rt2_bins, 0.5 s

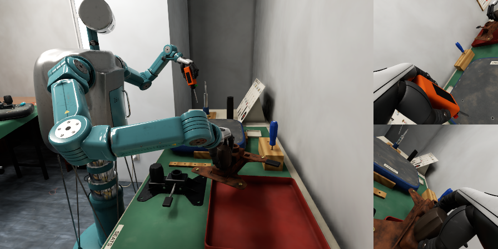R 553 -353 176, 22 27 -94, 57 74 35, 49, tips 15 11 124, 24 75 125, 7 74 126. L 476 353 343, 20 -15 -97, -80 55 -25, 36, tips 16 -22 124, 21 -72 126, 5 -74 125. Base. Camera 446 -966 492, -1 95 -32, 100 -1 -5

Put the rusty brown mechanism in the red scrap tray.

0 128 128 128 128 128 128 166 128 128 128 128 128 128 128 128 128 128 128 128 128 128 128 199 128 128 128 128 128 128 128 128 128 103 32 156
